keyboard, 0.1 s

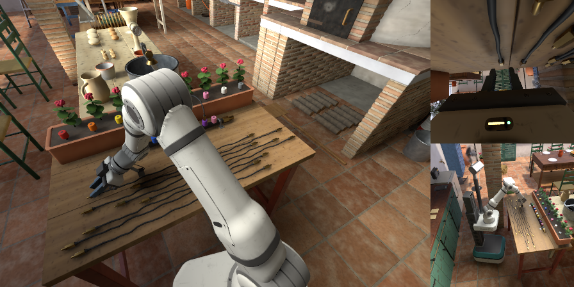R -432 610 370, -73 57 -37, 45 0 -89, 28. Base. Camera 1446, 0 71 70, 100 0 0

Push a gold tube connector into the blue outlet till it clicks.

> a1 f5 s1 x2
